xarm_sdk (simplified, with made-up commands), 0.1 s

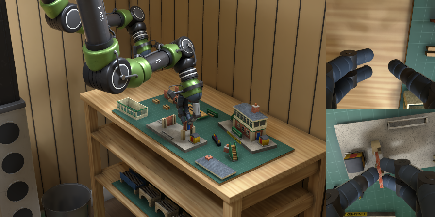R 473 -146 91, 0 9 -100, 3 100 9, 0, tips 0 -10 145, 12 7 147, -12 7 147. L 574 269 92, 0 0 -100, -7 -100 0, 18, tips 0 18 145, 12 -17 147, -12 -17 147. Base. Camera -471 -1318 862, 53 73 -44, 81 -59 -1
right.set_servo_cartesian([473.3, -146.2, 91.2, 174.6, -0.2, 178.5])
right.set_gripper_position(0)
right.move_thumb(0.0, -9.8, 145.2)
right.move_index(11.5, 6.7, 147.0)
right.move_middle(-11.5, 7.3, 147.1)
left.set_servo_cartesian([574.5, 268.7, 91.6, 180.0, 0.1, -4.1])
left.set_gripper_position(119)
left.move_thumb(0.0, 17.9, 145.3)
left.move_index(11.5, -16.8, 146.5)
left.move_middle(-11.5, -16.8, 146.6)
base.move(0.0, 0.0, 0.0)

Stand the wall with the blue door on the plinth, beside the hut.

right.set_servo_cartesian([473.2, -146.4, 85.6, 174.6, -0.2, 178.5])
right.move_thumb(0.0, -3.5, 142.4)
right.move_index(11.5, 0.2, 144.3)
right.move_middle(-11.5, 2.2, 144.9)
left.set_gripper_position(117)
left.move_thumb(0.0, 17.2, 145.2)
left.move_index(11.5, -16.4, 146.5)
left.move_middle(-11.5, -16.5, 146.6)
base.move(-0.1, 0.0, 0.0)
